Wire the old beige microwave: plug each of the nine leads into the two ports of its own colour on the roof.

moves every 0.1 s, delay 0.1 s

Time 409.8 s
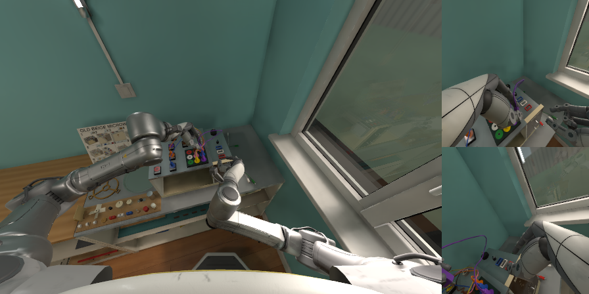C549 R504629345457550575587500550011t515531634i517570635m507547580r489543571e575641264 L478610351548588494488500401000t517460634i519438635m507451567r489453560e378601289 E500549

L501499499t504471487
Lt504471487
R501500499 L500500500t505471487
R504506499499500500500 L497501505t505471487
R507514500498501499500 L492503513501501500500t505471487
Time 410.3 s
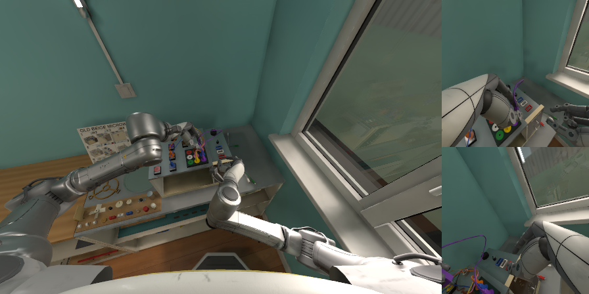C549 R504629345457550575587500550011t515531634i517570635m507547580r489543571e576641264 L477610351548587494488500401000t517460634i519438635m507451567r489453560e378601288 E500549

R511526501495502498500e507501494 L485507525501501501500t505471487
R515536501493503497500e509501492 L478510535501501501500t505471487
R517543502492503496500e509501491 L474511541501501501500t505471487
R518546502492503496500e508500491 L472512543502501501500t505471487
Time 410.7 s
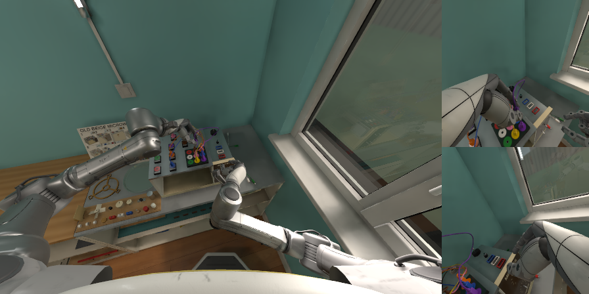C549 R509642346461557572588501547011t515531634i517570635m507547580r489543571e579641260 L470614363547588494486500401000t517460634i519438635m507451567r489453560e375597289 E500549

R518546501491504496500e506500492 L472512543t504470486i504528486
R519546501491504496500e504500494 L472512543502500501500t504470486
R519546502491503496500e503501496 L472511543502501501500t503470486
R518546503491503496500e502501498 L472512543502501501500t504470486
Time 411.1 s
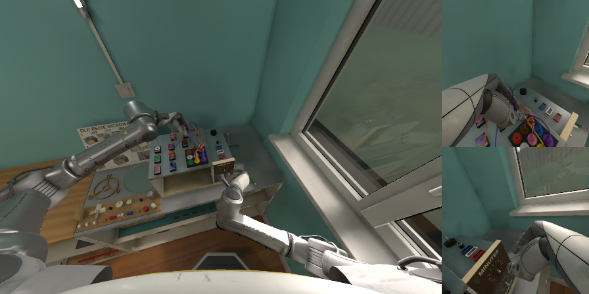C549 R517663347468568566591501542011t515531634i517570635m507547580r489543571e582642257 L458620382546589494484502401000t517460634i518438635m507451567r489453560e375593292 E500549

R517546505492503496500e499500502 L472512543502500502500t504470486
R515546508493503496500e496499505 L472512540t504470486
R513545513493503497500e492499510 L471510527502498501500t504470486
R512544516494503498500e489499513 L471509511502495501500t504470486
